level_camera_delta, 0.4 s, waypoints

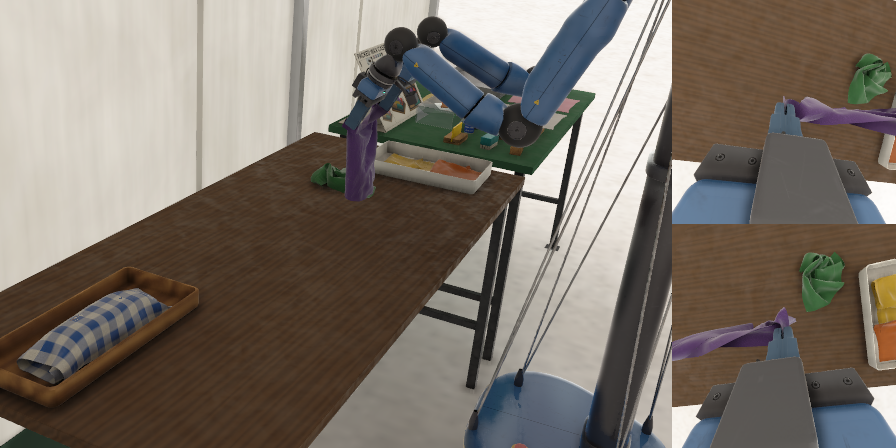R 172 530 2042, -41 89 19, 42 0 91, 2. L 81 530 1847, -40 89 20, 43 -1 90, 2. Base. Camera 1632, 3 40 92, 100 -7 0

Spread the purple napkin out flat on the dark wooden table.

R456507511501500502498 L455507510500500502503 B500500500
